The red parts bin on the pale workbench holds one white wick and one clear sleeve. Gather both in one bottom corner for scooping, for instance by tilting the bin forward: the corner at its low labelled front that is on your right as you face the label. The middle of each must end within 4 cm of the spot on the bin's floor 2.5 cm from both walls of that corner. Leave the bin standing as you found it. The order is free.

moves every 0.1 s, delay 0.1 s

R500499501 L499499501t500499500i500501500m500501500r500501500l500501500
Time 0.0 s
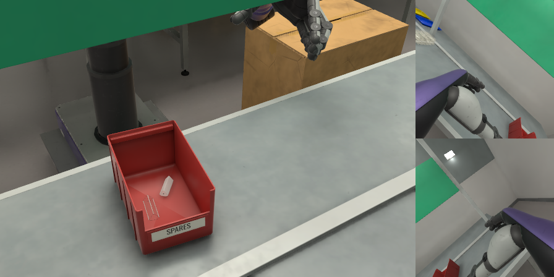C538 R350613420594532484482503402168t526482716i537682718m507683719r478684713l451681680e287677552 L541622519461529413408487537168t526518716i537318718m507317719r478316713l451319680e543678688

L496499498501501499500t500491501i500509501m500509500r500509500l500507504
R499499501 L492499493502502497500t500488501i500514501m500512500r500512500l500508504
L483499484504505494500t500484501i500514500m500512500r500512500
L472498475507508492500t500487500i500512500m500512500r500512500l501507503
L464496468509510490500t500487500i500512500m500512500r500512500l500508504e523482442
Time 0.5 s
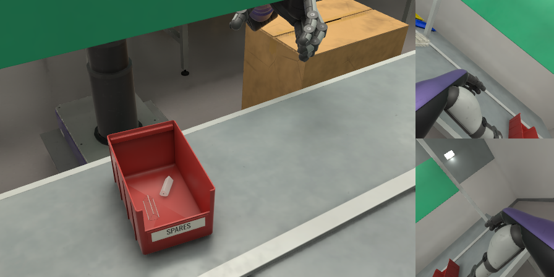C538 R350613421593532484482503402168t526482716i537682718m507683719r478684713l451681680e287677552 L534622513458537417410492542141t526501718i537335719m507332719r478331713l452333687e547676678

L460495465509510489500t500487500i500513500m500512500r500512500l500513504e521479436
L459494464509510489500t500486500i500512500m500512500r500512500l499512503e515478434
L459494464508510490500t500488500i500512500m500512500r500512500l500510502e509476435
L459494464508510490500t500490500i500512500m500512500r500512500l500513500e505474437
L459495464508510490500t500490500i500512500m500512500r500512500l500512500e501473439
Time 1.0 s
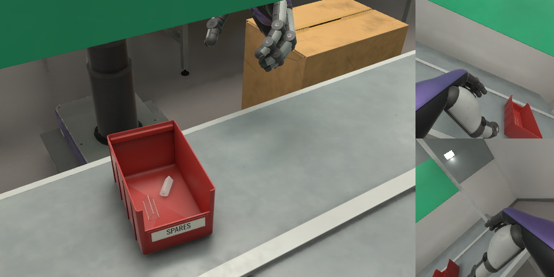C538 R350614421593532484482503402168t526482716i537682718m507683719r478684713l451681680e287677553 L512622493454558433418501557102t526482718i537355719m507351719r478351713l452351691e553664644

L458494463507510490500t500490500i500512500m500512500r500512500l500511500e496472440
L458494463507510491500t500491500i500512500m500512500r500512500l500512500e493471442
L458495464507509491500t500491500i500512500m500512500r500512500l500511500e489470444
L458495464507509490500t500491500i500505500m500512500r500512500l500504500e486468446
L457496464507510489500t500491500i500504500m500505500r500505500l500502500e483466448
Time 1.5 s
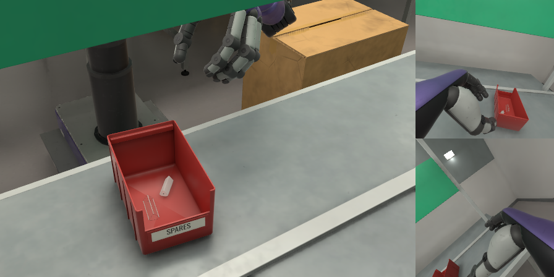C538 R350613420593532484482503402168t526482716i537682718m507683719r478684713l451681680e287678553 L490622474456576452430504571069t526467718i537373719m507371719r478370713l452369691e549647612

L457496463507510489500t500498500i500502500m500504500r500504500l500501500e480464450
L459499464507510489500t500497500e478464454
L460500466507510489500e476464458
L464503470507509489500t500492498i500504499m500503499e476466464
L468504474506509489500t500498500i500501500m500501500e480465469
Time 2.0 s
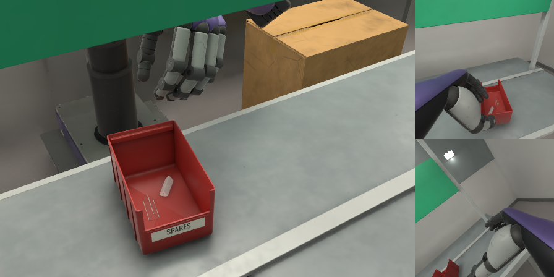C538 R350614420593532484482503402168t526482716i537682718m507683719r478684713l451681680e287677553 L469624456467591476447503585059t527461717i537376719m507375719r478374713l452370691e537625585

L473507479505509490500i500499500e490462475
L479510484505509490500t500503501e496461480
L487509490503507492500m500499500e500469488
L494506496501505495500e503481495
L498502500e505494500
